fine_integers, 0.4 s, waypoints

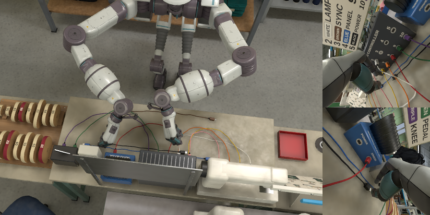R 916 -302 50, 7 -57 -82, 99 -2 11, 8, tips 22 38 153, 24 78 155, 9 54 93. L 877 116 133, 5 58 -82, -99 -5 -10, 8, tips 22 -38 153, 24 -78 155, 9 -54 93. Base. Camera 1466 73 1757, -42 -4 -91, -13 99 1
91604,-30234,5026,18922,17874,-4849,807,2172,3781,15280,2379,7809,15461,868,5446,9290,87717,11569,13315,-19187,17626,5047,819,2168,-3786,15303,2373,-7850,15460,874,-5440,9290,0,0,0

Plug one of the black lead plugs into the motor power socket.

91672,-30030,1992,18794,17956,-4842,828,2186,3801,15283,2362,7783,15457,867,5458,9234,87739,11526,13295,-19110,17635,5059,881,2151,-3791,15302,2370,-7850,15457,856,-5487,9256,-16,30,0
